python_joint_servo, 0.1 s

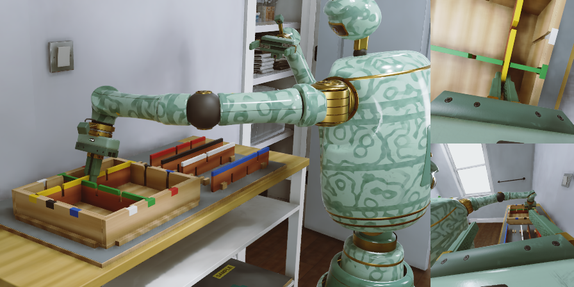R joints 64 23 -11 110 -92 96 -59, 431 -81 375, -17 98 -7, 98 17 10, 110. L joints 98 51 -91 49 -142 105 57, 595 570 67, 0 33 -94, 100 0 0, 7. Torso joints 262. Base. Camera -426 1535 556, 53 -81 -27, -83 -55 3
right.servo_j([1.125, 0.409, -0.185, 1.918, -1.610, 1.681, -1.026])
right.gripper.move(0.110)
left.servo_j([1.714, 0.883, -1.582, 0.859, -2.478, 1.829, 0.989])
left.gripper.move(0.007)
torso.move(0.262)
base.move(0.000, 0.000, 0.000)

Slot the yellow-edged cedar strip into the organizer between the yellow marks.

right.servo_j([1.127, 0.408, -0.187, 1.916, -1.611, 1.681, -1.028])
left.servo_j([1.699, 0.875, -1.575, 0.840, -2.469, 1.811, 0.989])
left.gripper.move(0.000)
